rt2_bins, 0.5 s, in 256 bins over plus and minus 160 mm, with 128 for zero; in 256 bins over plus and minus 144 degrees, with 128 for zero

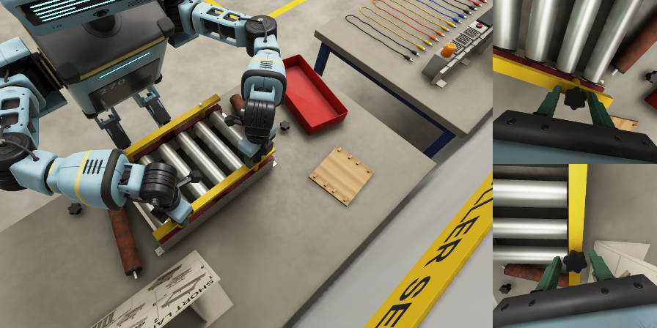R 615 -146 946, 0 -1 -100, 97 25 0, 52. L 615 143 947, 1 0 -100, -14 99 0, 52. Base. Camera 923 -190 1716, -35 34 -87, 65 76 3

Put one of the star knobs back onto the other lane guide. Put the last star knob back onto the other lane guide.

0 121 123 157 128 128 132 135 125 135 157 128 128 133 135 128 128 128
